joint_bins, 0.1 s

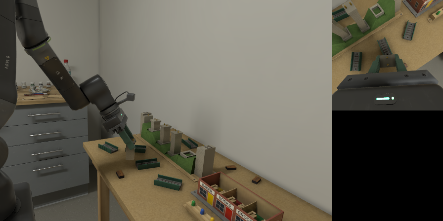R joints -17 22 124 -68 26 108, 483 14 95, 47 -27 -84, -50 -87 0, 39. Torso joints 440. Base. Camera 159 -662 419, 55 80 -26, 83 -55 6

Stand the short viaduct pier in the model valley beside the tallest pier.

129 133 116 143 138 124 67 128 128 128 128
